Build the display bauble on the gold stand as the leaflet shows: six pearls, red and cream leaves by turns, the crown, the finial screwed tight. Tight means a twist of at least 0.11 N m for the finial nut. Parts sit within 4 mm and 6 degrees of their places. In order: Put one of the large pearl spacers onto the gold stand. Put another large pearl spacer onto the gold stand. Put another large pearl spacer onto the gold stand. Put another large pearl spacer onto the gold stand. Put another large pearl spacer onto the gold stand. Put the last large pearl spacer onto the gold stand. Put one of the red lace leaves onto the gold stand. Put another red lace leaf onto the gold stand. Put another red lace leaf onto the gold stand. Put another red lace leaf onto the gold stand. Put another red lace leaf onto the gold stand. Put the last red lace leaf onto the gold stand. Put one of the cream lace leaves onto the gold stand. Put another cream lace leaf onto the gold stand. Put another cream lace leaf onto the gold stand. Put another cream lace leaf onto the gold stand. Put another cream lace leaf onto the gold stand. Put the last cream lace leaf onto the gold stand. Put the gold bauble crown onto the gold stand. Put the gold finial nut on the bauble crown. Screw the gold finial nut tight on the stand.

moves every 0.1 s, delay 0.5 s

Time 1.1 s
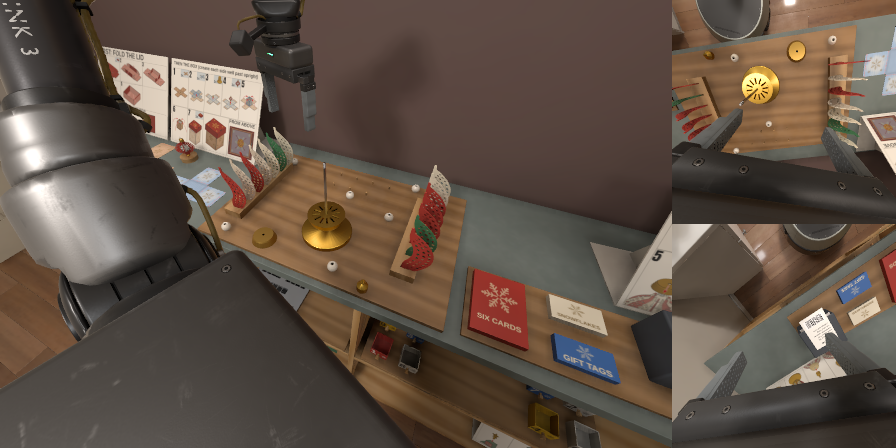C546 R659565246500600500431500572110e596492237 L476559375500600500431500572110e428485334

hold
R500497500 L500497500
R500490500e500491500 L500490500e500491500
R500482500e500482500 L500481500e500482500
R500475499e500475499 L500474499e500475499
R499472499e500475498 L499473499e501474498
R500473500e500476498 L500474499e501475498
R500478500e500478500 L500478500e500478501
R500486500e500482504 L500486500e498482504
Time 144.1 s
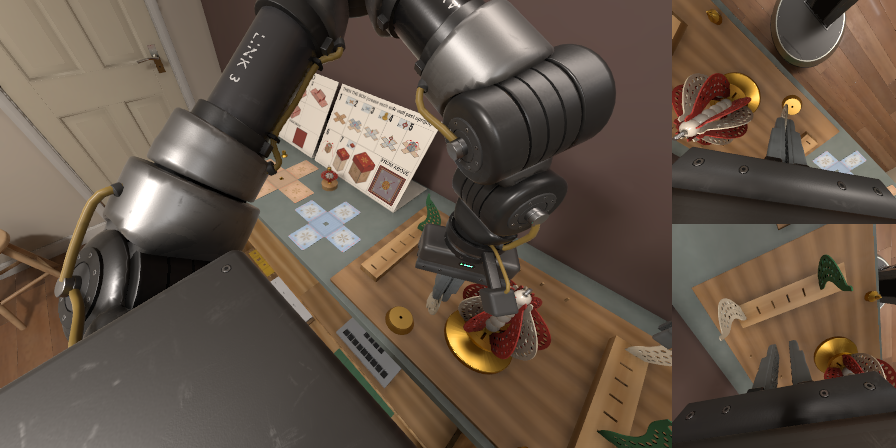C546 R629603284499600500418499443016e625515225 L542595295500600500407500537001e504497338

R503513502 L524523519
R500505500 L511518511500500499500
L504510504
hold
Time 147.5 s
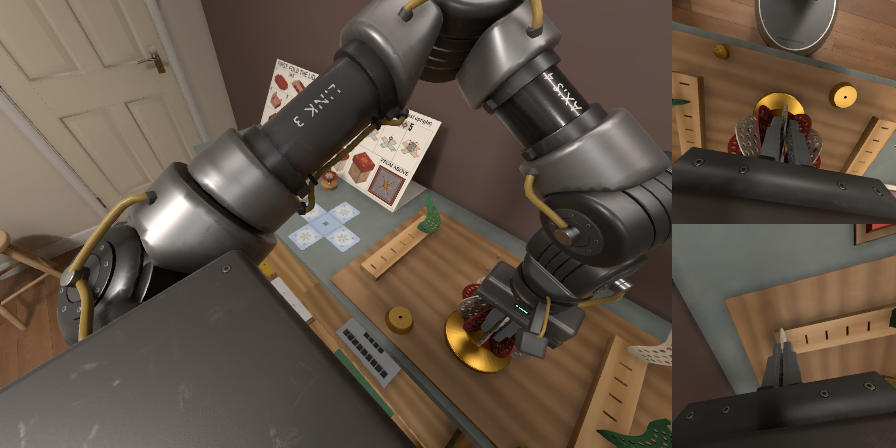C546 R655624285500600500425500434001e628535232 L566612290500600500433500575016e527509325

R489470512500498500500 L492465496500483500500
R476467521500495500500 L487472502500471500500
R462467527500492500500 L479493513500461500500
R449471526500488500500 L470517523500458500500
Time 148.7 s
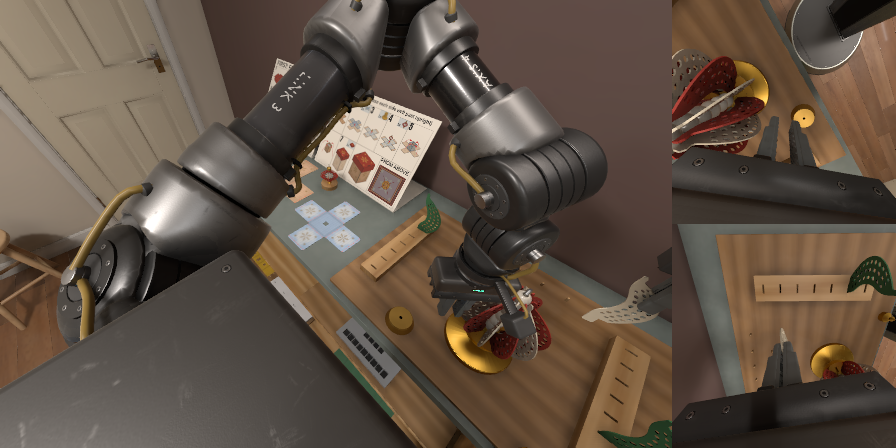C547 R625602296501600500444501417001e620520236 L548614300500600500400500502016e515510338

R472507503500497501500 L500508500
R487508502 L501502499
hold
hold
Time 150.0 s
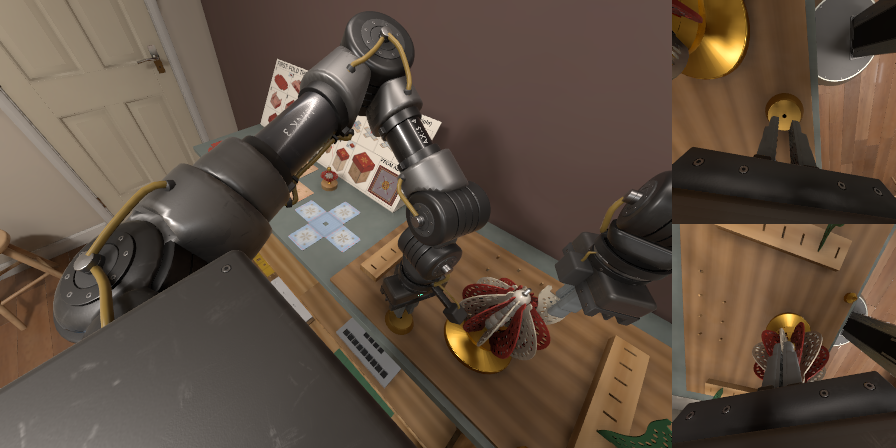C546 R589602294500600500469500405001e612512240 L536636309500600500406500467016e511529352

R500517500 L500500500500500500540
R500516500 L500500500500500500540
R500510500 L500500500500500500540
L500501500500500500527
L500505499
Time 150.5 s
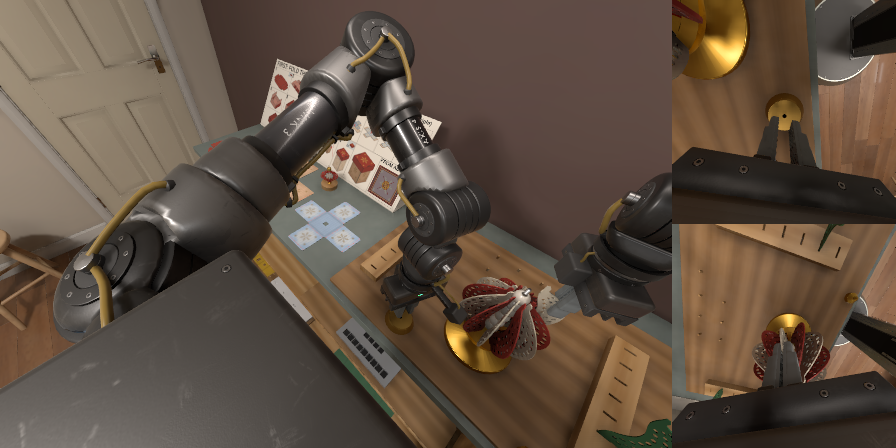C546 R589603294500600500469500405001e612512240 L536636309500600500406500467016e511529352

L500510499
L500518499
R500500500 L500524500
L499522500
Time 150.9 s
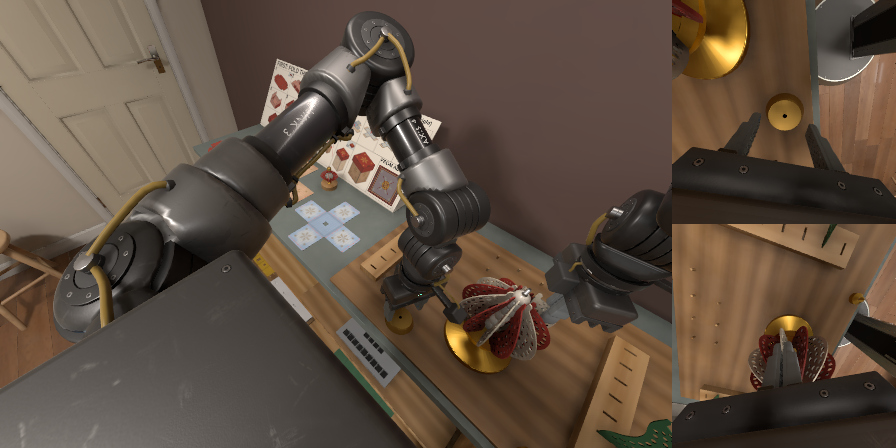C546 R589608294500600500469500405001e613516242 L536636309500600500406500467070e511529352

L499515500
L500507499
hold
hold
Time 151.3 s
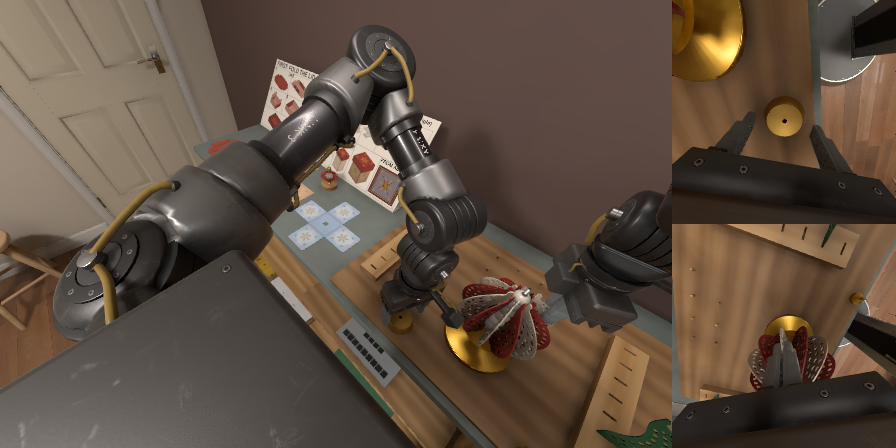C546 R589608294500600500469500405001e613516242 L536641309500600500406500467076e512533352

hold
R500508500
R500514500
R500512500
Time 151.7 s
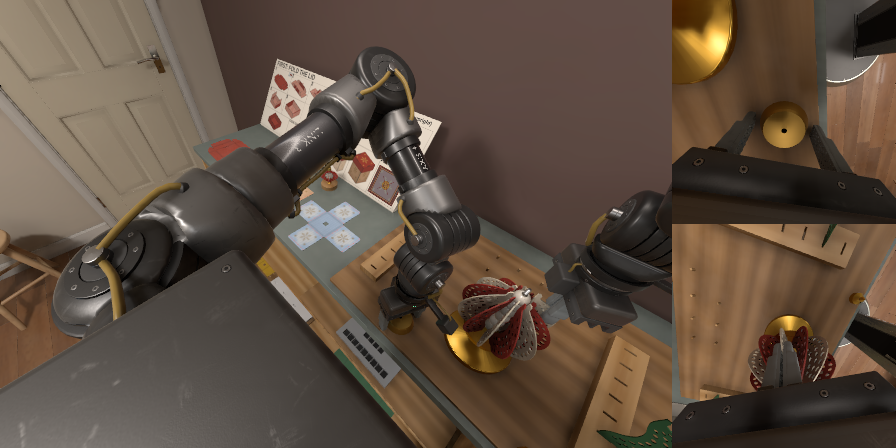C546 R589608294500600500469500405001e613516242 L536646309500600500406500467076e514539352

hold
hold
L499495500
L500489501
L500481501
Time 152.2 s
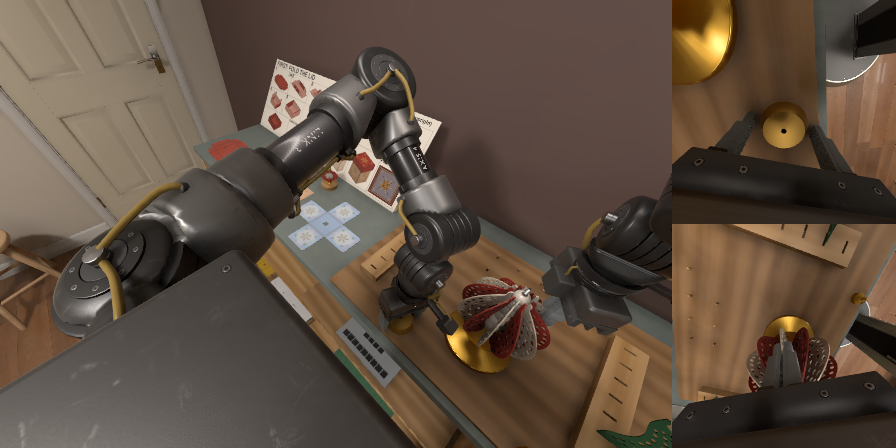C546 R589611294500600500469500405001e614518243 L536646309500600500406500467076e514539352

L501476500
L500479500
L500485500
L500492500
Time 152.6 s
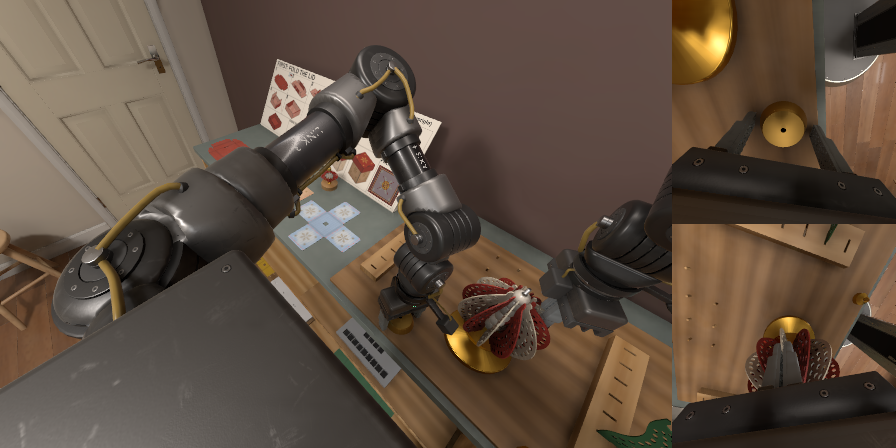C546 R589612294500600500469500405001e614519243 L536645309500600500406500467076e514539352

R500502500
hold
hold
hold
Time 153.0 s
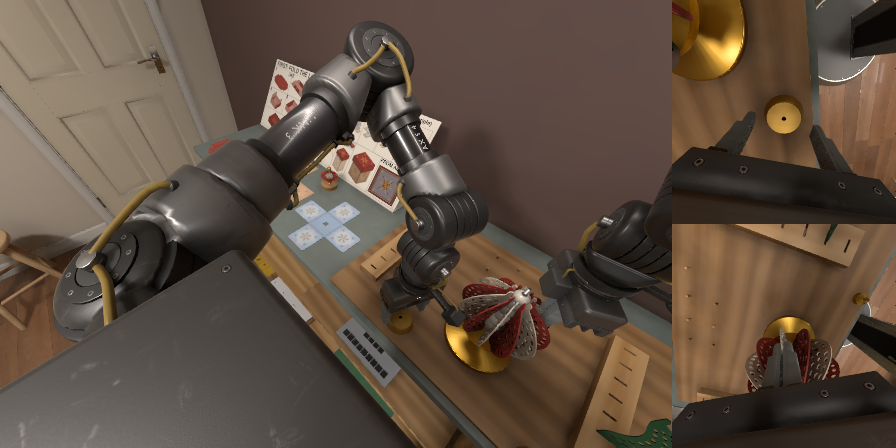C546 R589612294500600500469500405001e614519243 L536637309501600500406500467076e512532352

hold
hold
R500502500500500500515
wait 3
R501495499 L500503500
R504486498 L500508500e504503498
R506478496500494500500 L500515500e506510498
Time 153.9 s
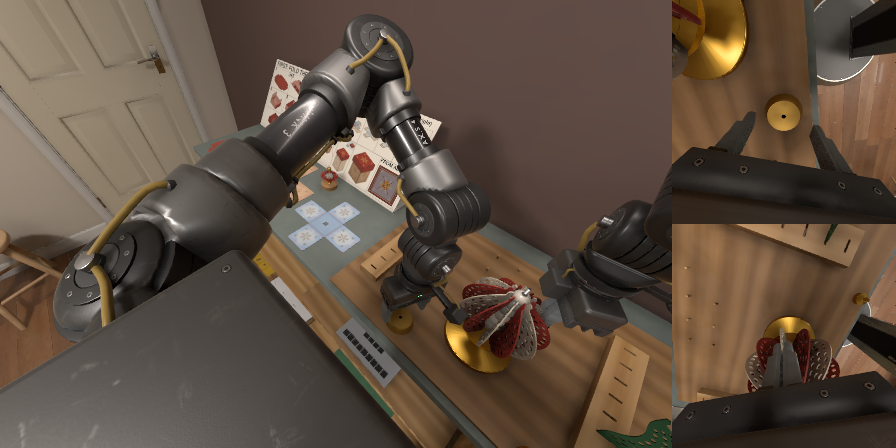C546 R589612294500600500469500405001e614519243 L536636309500600500406500467076e511530352

R506474493500483499500 L500522500
R504474490500470498500e494473487 L499523500
R500477489500457497500e492472487 L499518500
R497483487500449497500e493476487 L500510500
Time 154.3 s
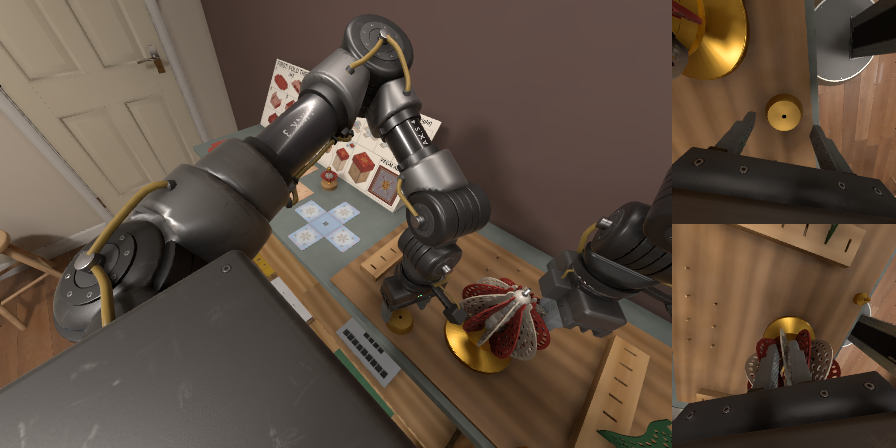C546 R589612294500600500469500405016e614519243 L536636309500600500406500467076e511530352

R495490484500445497500e497481486
R496497482501444497500e502487485 L500501500
R495505481502444498500e506493484
R494514479502445498500e510500485
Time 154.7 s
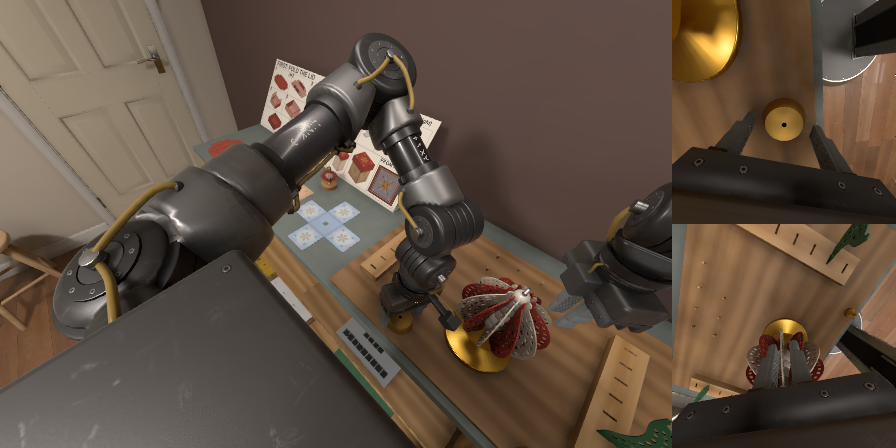C546 R591603292501600501489501401016e613511238 L536643309500600500406500467076e513536352

R493521477502444498500e514505486
R491524476503445499500e517511488
R491526476503445500500e519515488
R491527476503445501500e520519487
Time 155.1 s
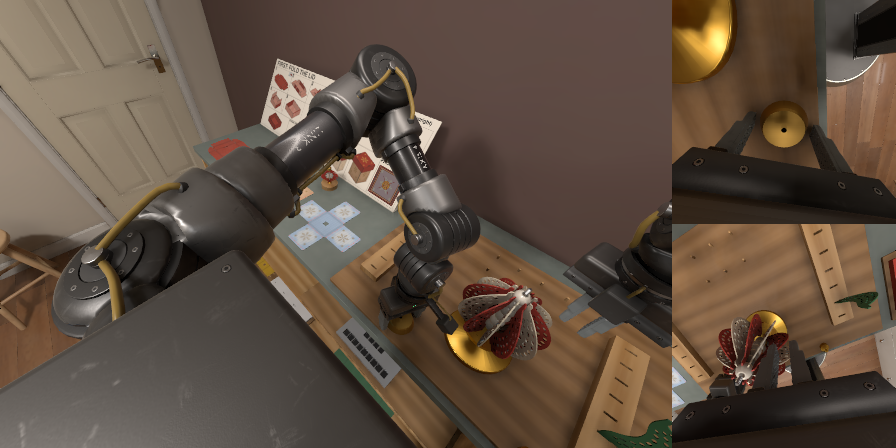C546 R590598286505600503558500419016e612503232 L536646309500600500406500467076e514539352

R491527475503444501500e520521487
R490527474503445502500e519523488
R490527474503444502500
R490527474502444502500
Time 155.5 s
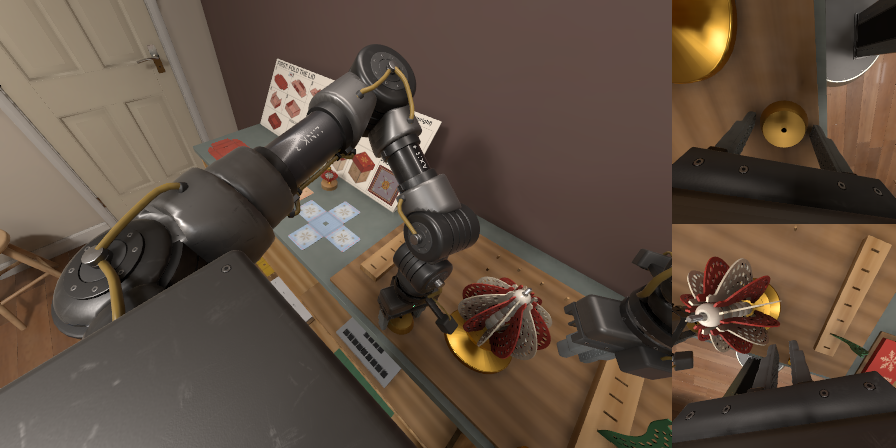C546 R587605277502600509598500481016e617504227 L536646309500600500406500467076e514539352

R491527473502444503500
R491525474501446503500e510523499
R492524475500450503500e506519504
R493520479500459502500e502515507
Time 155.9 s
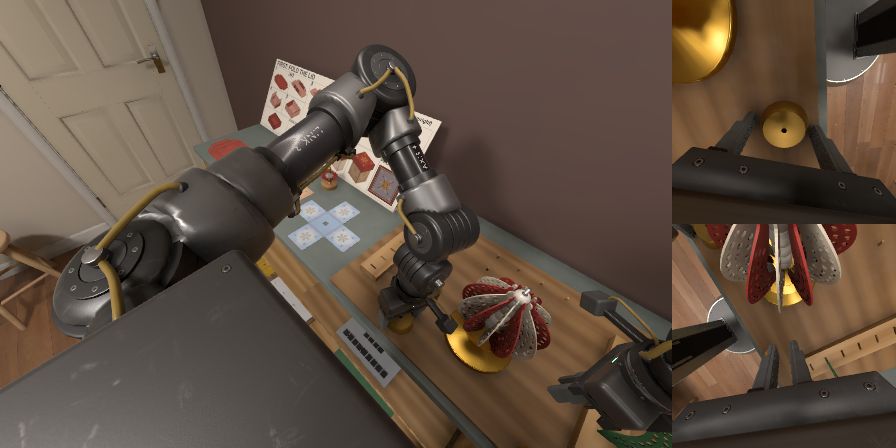C546 R583616268493599512584500554016e624512223 L536646309500600500406500467076e514539352

R495514485500470502500e501511506
R497507492500483501500
R499503497500493501500
hold
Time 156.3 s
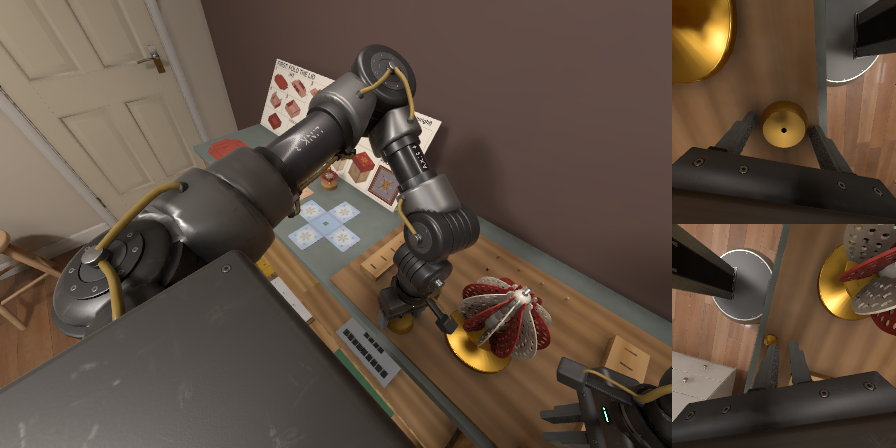C546 R580626257482598505525500597016e630523220 L536646309500600500406500467076e513539352

hold
hold
hold
hold
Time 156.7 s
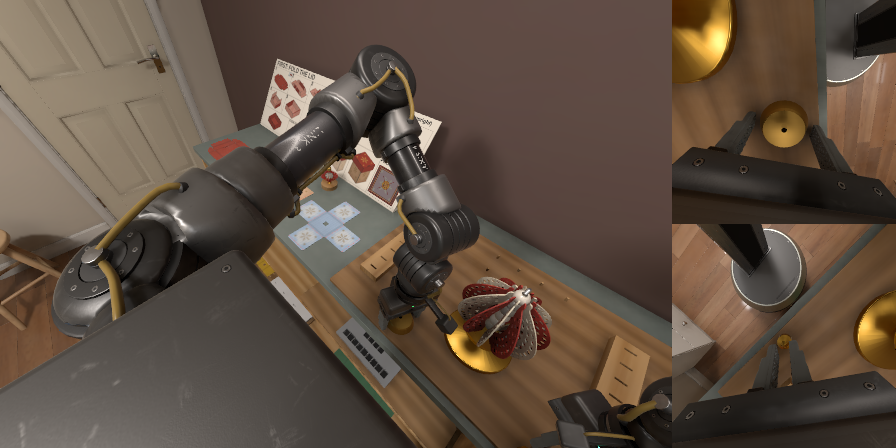C546 R578633251480598496481500598016e631528223 L536646309500600500406500467076e514539352

hold
R500500500500500499528 L500500500500500500497
L500500500500500500496
hold
L500500500500500500497
hold
L500499499500500500497
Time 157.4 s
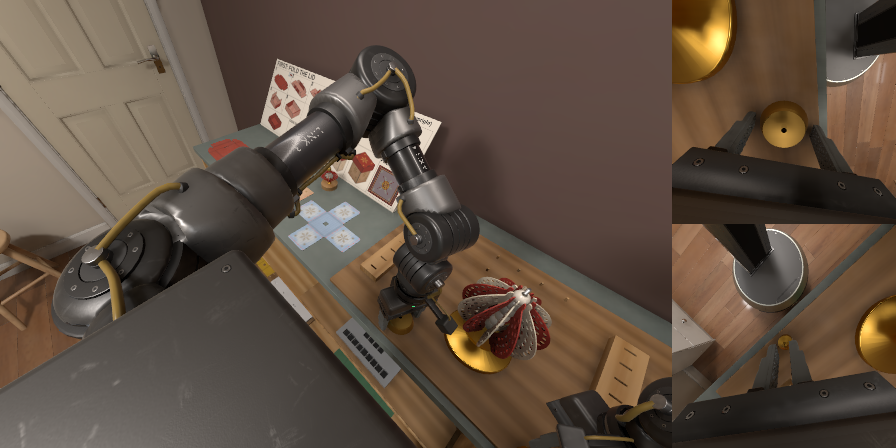C546 R578633251479598496480500598016e631528222 L536646309500600500406500467076e514539352

hold
L500500500500500500497
hold
L500500500500500500497
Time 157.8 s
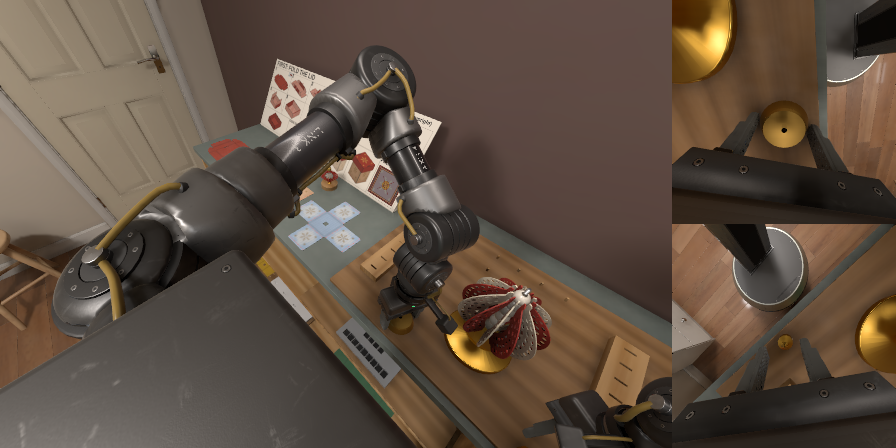C546 R578633251480598496480500598044e631528223 L536646309500600500406500467069e514539352

hold
hold
L500498500
L500494500
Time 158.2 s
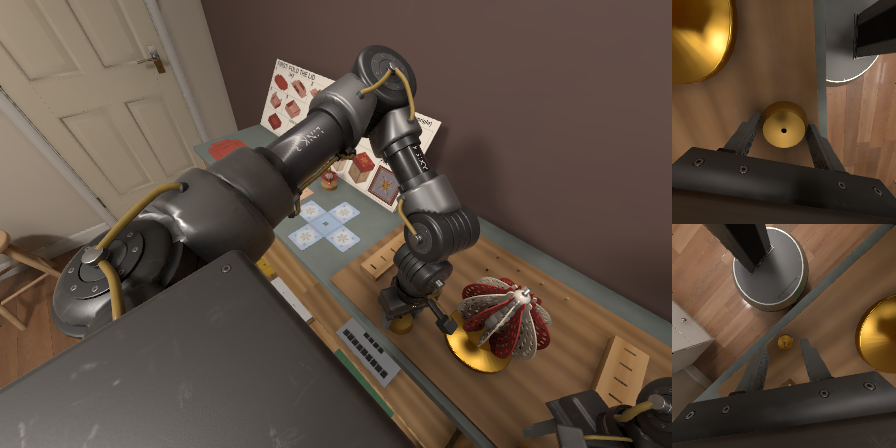C546 R578633251480598496480500598044e631528223 L536646309500600500406500467064e514539352

L502482500
L505466499
R500499499 L509453497500499500500
L514445496500498501500
L517443495500498501500e491451485
L519441495500498500500
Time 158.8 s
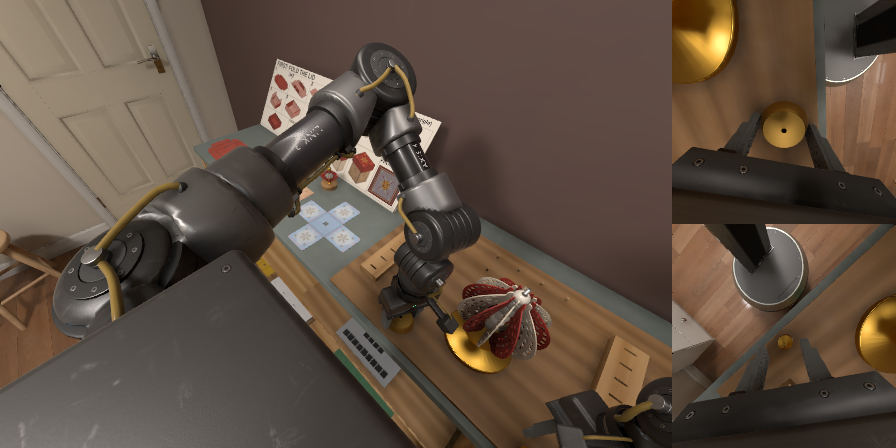C546 R578633251480598496480500598044e631528223 L536645309500600500406500467063e514538352

L521443494500498500500
L526445493500497500500
L533449491500497500500
L540455489500496500500
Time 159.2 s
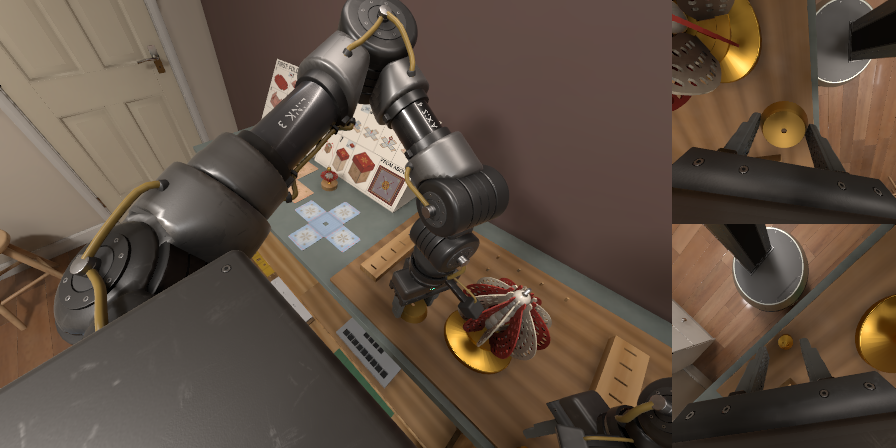C546 R578633251480598496480500598044e631528223 L540626308500600500406500465063e511524350

L546463488500496501500e518480467
L550470486500496500500
L547481487500496500500
L537495490
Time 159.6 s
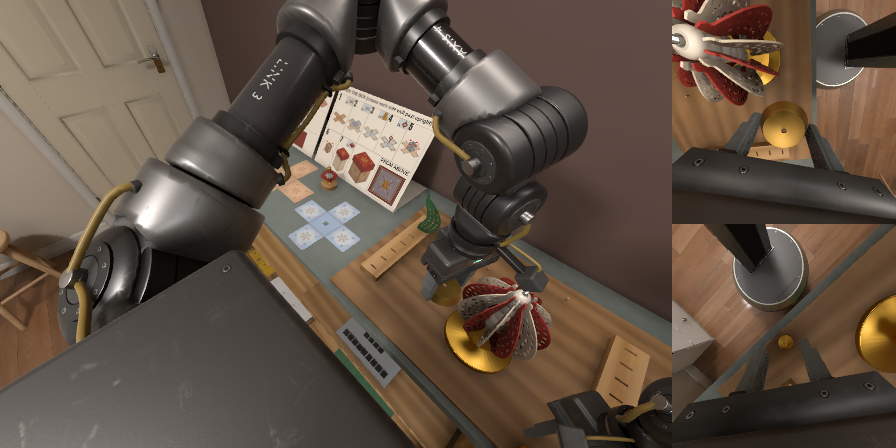C546 R578633251480598496480500598044e631527223 L549603306500600500407500462063e507507343

L524508494500498500500
L511516498
L503515500
L500508501
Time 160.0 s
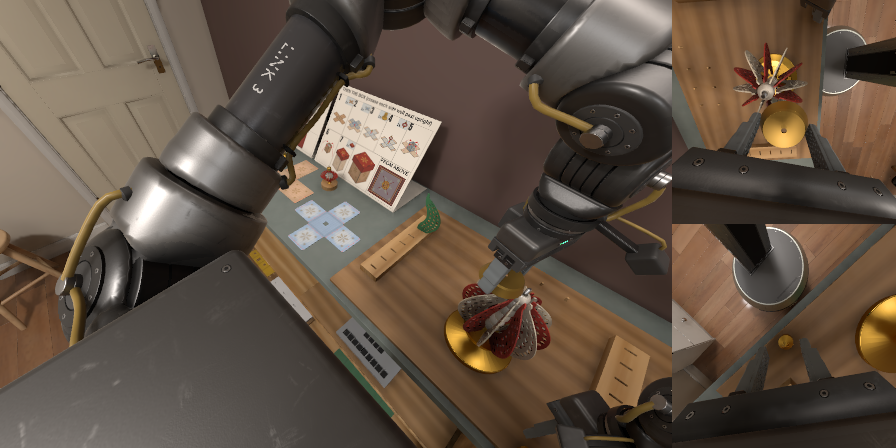C546 R578633251480598496480500598044e631527223 L567589301500600500410500457063e513498331

L499502500
hold
hold
hold
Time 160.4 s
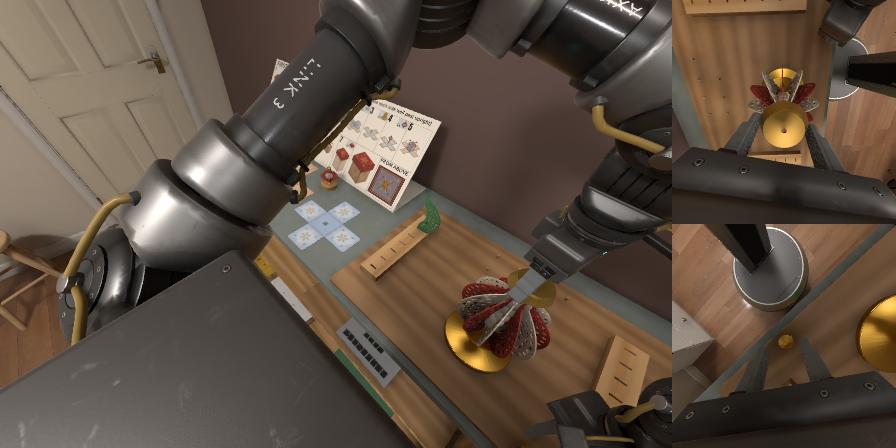C546 R578633251480598496480500598044e630527223 L576592299499600499411499455063e521501324

hold
hold
R500506500 L500504500
R500513500 L500508499
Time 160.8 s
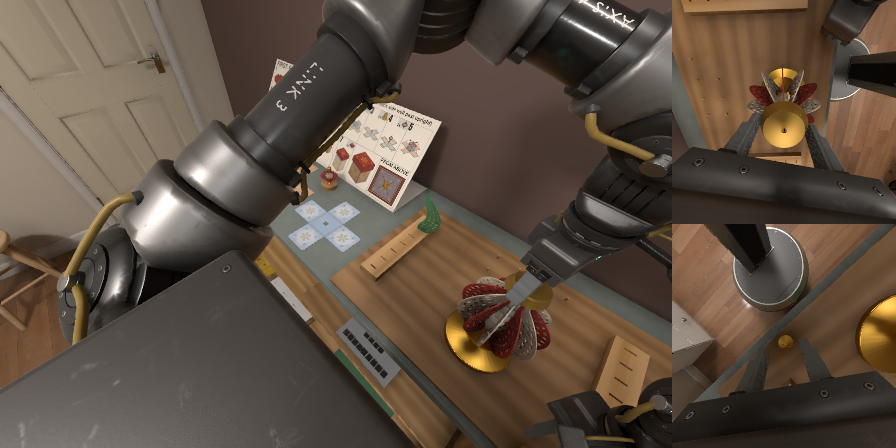C546 R578633251480598496480500598044e631527223 L576593299500600500411500455063e522502325

R500523501 L500511500
R501529502e506530505 L500512500
R500526501e506533502 L500511500
R500517500500500500500e505525499 L500510500
R500508499
hold
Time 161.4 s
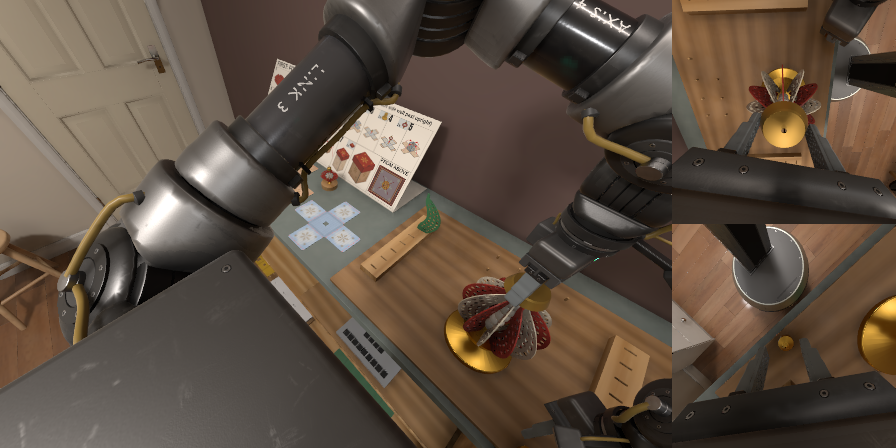C546 R578635251480598496480500598044e631530224 L576595299500600500411500455063e523503325

hold
L500502500
L500502500500500500500
hold
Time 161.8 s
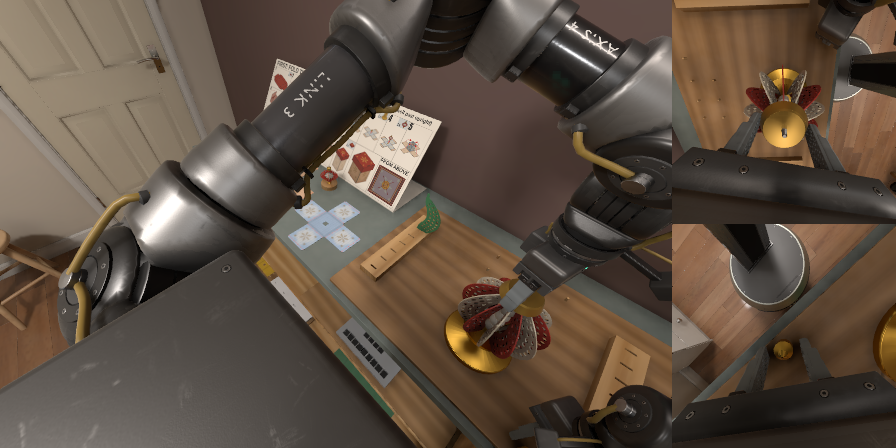C546 R578644251480598496480500598044e633541225 L576599298500600500411499455063e524506325

R500500500
R500500500500500500460 L500502500500500500519
R500500500500500500460
R500500500500500500460
R500500500500500500460
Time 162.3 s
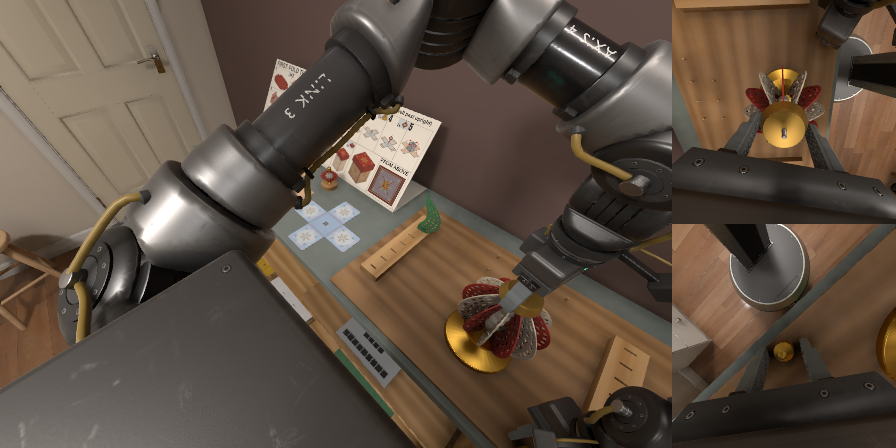C546 R578645251480598496480500598044e633542225 L576599298500600500411500455063e524506326

hold
hold
R500497500 L499497500
R500489501 L500490501
R500477504500499500500 L498481503
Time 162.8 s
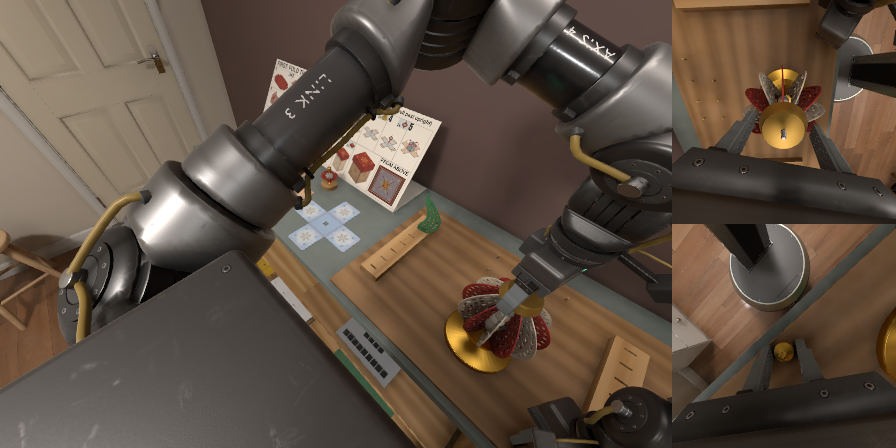C546 R578645251480598496480500598026e633542225 L576600298500600500411500455082e524506326

R499460511500496500500 L492475510500498500500
R498446519500493500500 L483476520500496500500
R497439526500491500500e483448502 L473486535500494500500
R498440530499491500500e479450503 L465496547500493500500
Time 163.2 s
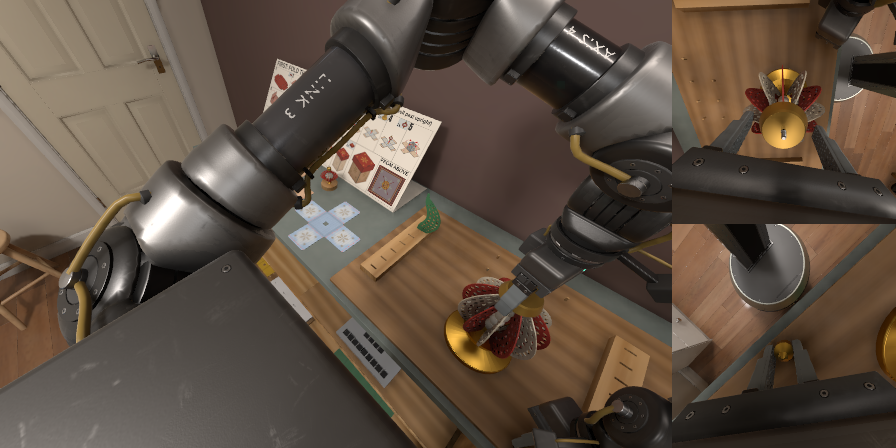C546 R578645251480598496480500598024e633542225 L576599298500600500411500455082e524506326

R498441535499490500500e476454506 L461502554500492500500
R498444539499489500500e473460511 L460503554500492500500
R497448544500488500500e470466517 L461502552500492500500
R497453548500487500500e466471523 L462501550500492501500
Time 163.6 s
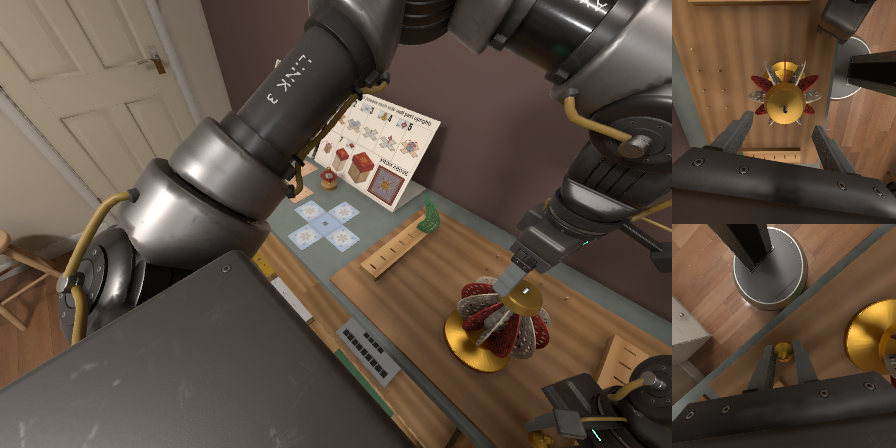C546 R578628256480598495474500596024e631530224 L572591304500600500412500452082e518501328

R497459553500487500500e461476529 L464501547500492501500
R498466553500488500500e458481532 L470502541500493500500
R498474547500490500500 L478502530501495500500
R499484535501492500500 L487501518501497501500
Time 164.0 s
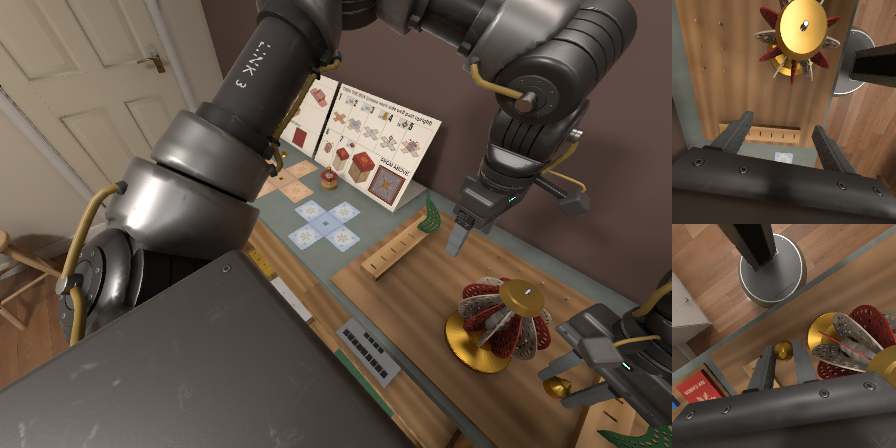C547 R577605270481598491460501592024e622511226 L557591324501600500418501443082e502500341

R500499520 L495499507
R501508508501498500500 L500499500
hold
R501504500
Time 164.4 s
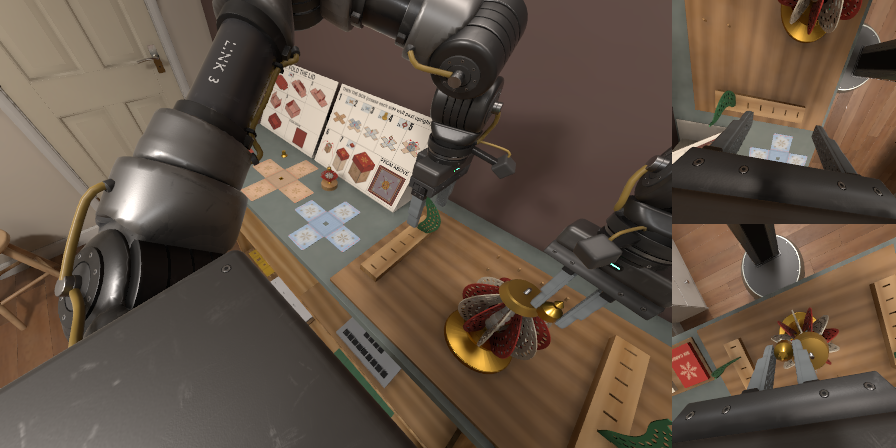C547 R576589290483598488445501584024e607501237 L544592342501600499424500435082e486502351

hold
R499500500
hold
hold
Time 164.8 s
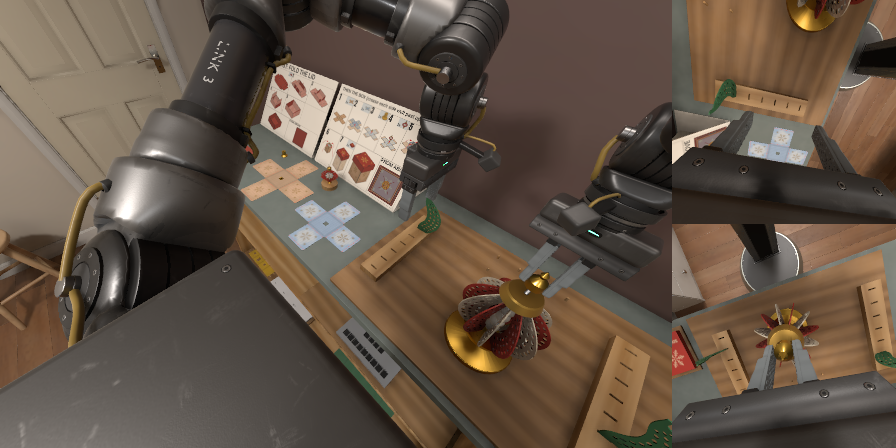C546 R575589298483598487440500580024e598501244 L541592345500600500425500433082e482503353

hold
hold
hold
R500503500
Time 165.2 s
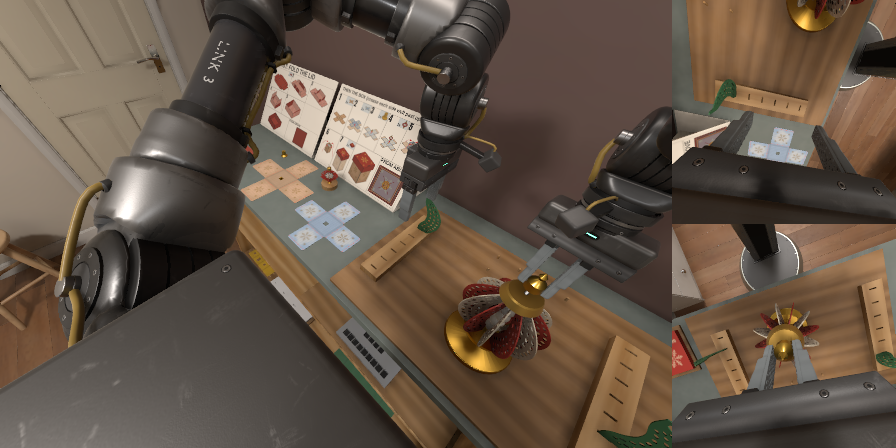C547 R576589298483598488440500580024e599501244 L542592345500600500425500433082e483502353

R500505500
R500507500
R500506500
R500504500
hold
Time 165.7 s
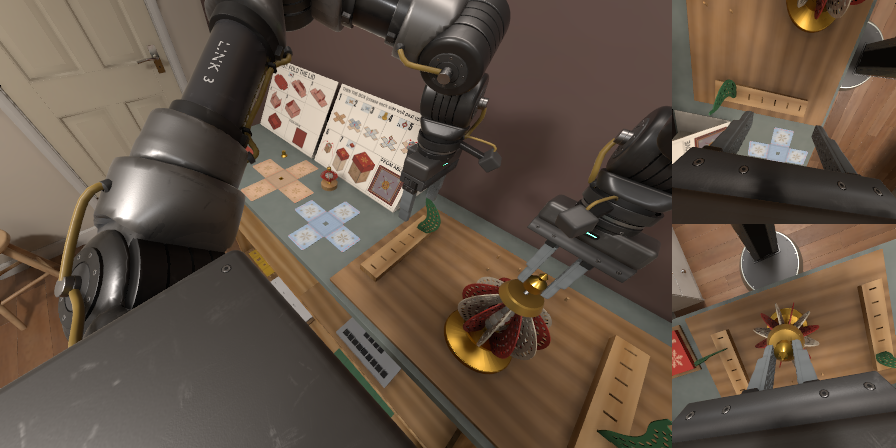C546 R576589298483598488440500580024e599501244 L541592345500600500425500433082e483503353

hold
hold
R500503500
R500506500
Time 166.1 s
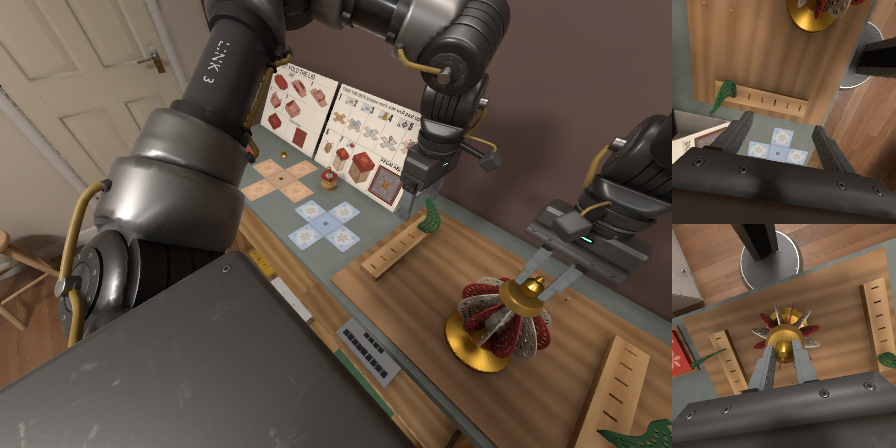C546 R576592298483598488440500580024e599503245 L541592345500600500425500433082e483503353

hold
hold
R499502500500500500514
hold
hold
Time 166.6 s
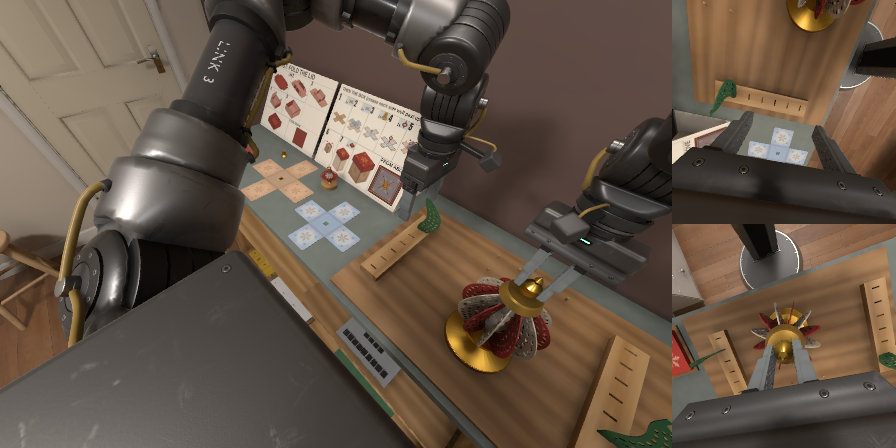C546 R576592298483598488440500580024e599503245 L542592345500600500425500433082e483503353

hold
R500499499501500499500
R501498499504500495500
R501497500507500491500
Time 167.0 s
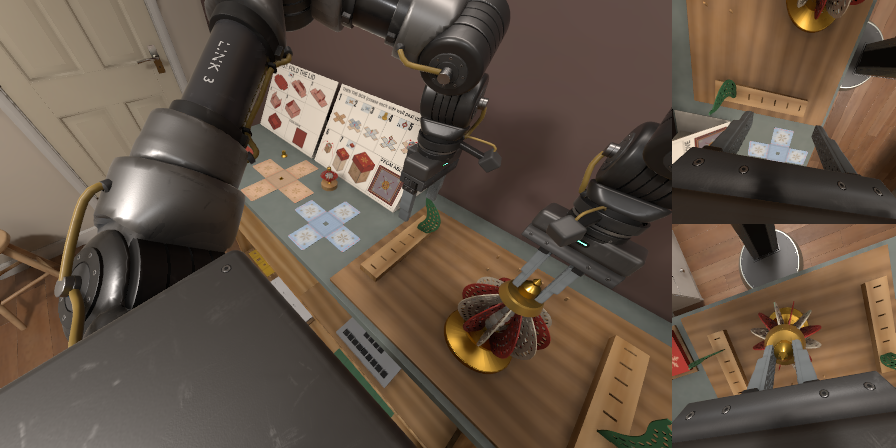C546 R576593298484598487440500580029e599504246 L542592345500600500425500433082e483503353

R501499500509500489500
R501501500508500489500
R501501501506500492500
hold
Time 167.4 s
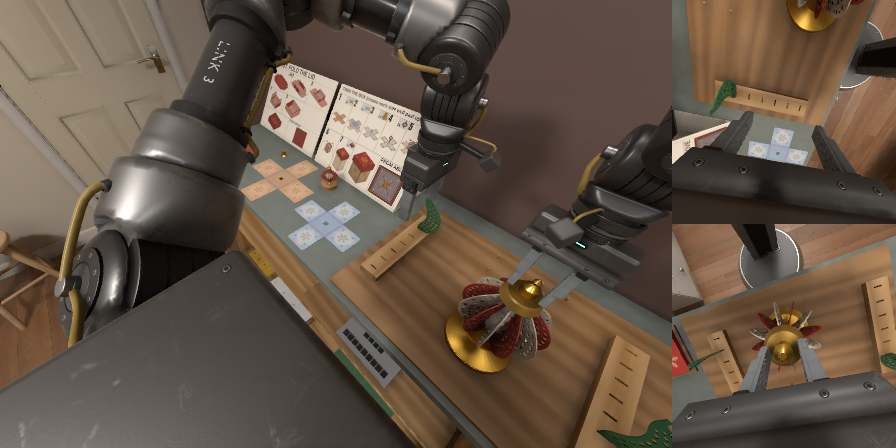C546 R576594298485598488440500580038e600504246 L541592345500600500425500433082e483503353

hold
hold
R500500499500500500474
hold
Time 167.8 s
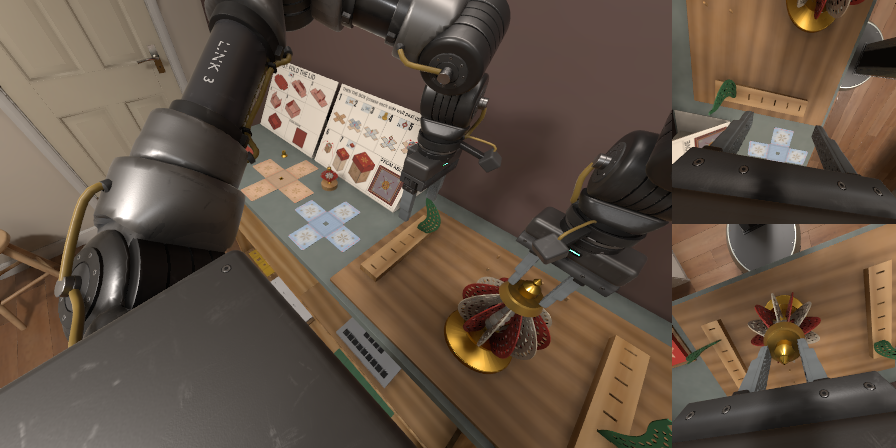C546 R576594298498600499440500580038e599500244 L542592345500600500425500433082e483503353

hold
hold
hold
hold
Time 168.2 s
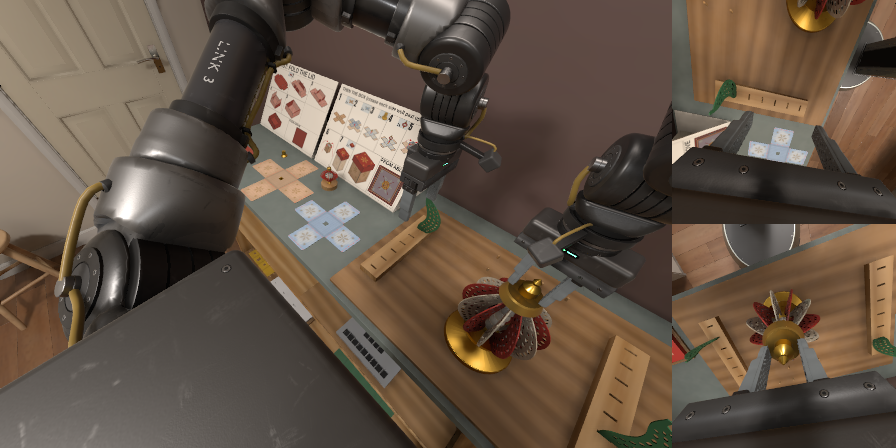C546 R576594299500600500440500580038e598500243 L541592345500600500425500433082e483502353

R500500500500512500500
R500500500499534500500
R500500500500551500500
R500500500500558500500
R500500500500559500500
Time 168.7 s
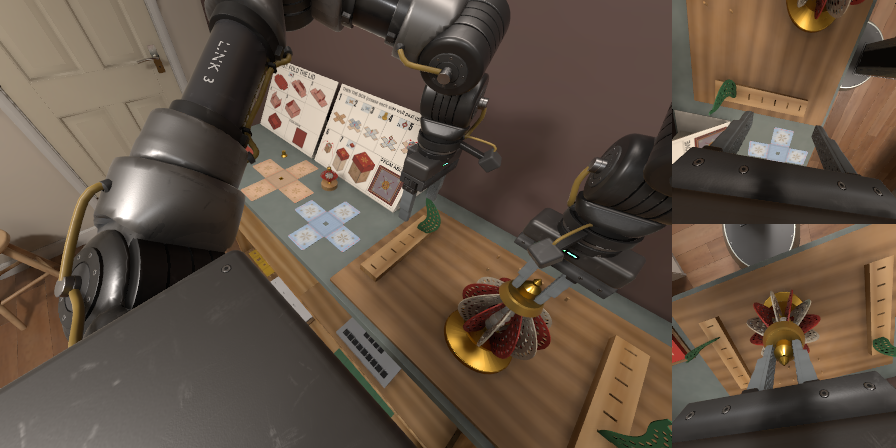C546 R576594298500600500440500580024e598500243 L542592345500600500425500433082e483503353

R500500500500559500500
R500500500500559500500
R500500500500560500500e506509501
R500500500500560500500e501501499
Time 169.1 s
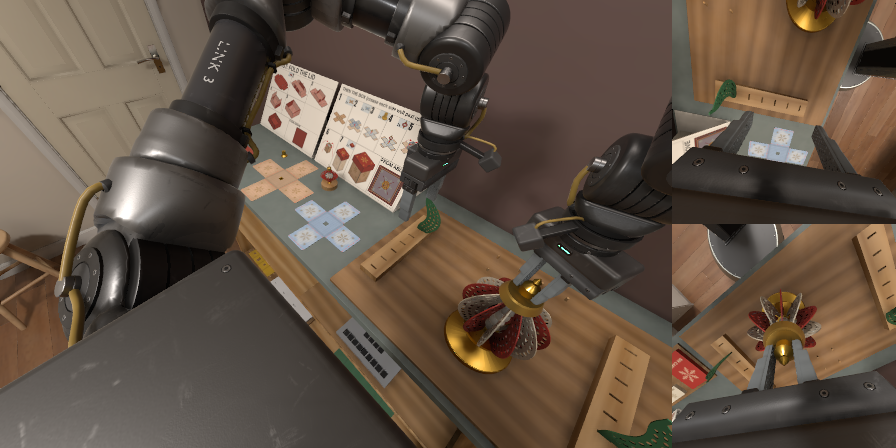C546 R576594298500600500475500597024e600502244 L541592345500600500425500433082e483502353

R500500500500560500500
R500501500500559500500e501500500
R500501500500559500500e501499499
R500501500500559500500
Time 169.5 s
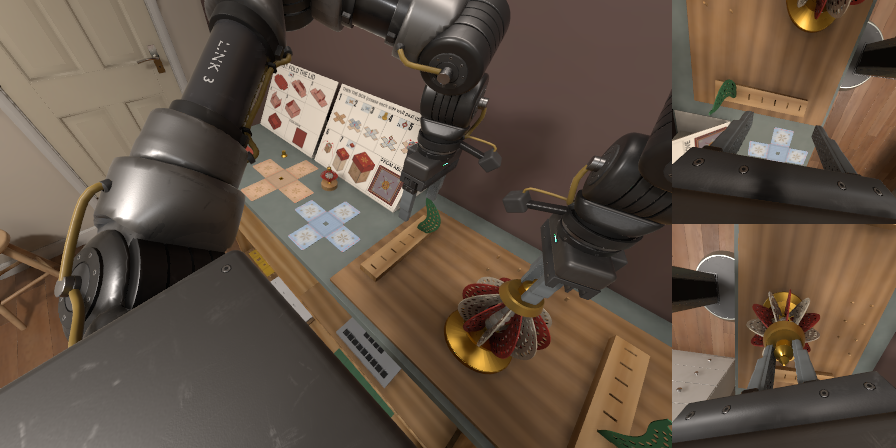C546 R576594298500600500553500585024e603507245 L542592345500600500425500433082e483502353

R500501500500560500500e500499499
R500501500500560500500
R500501500500560500500e498497499
R500501500500559500500e500499499
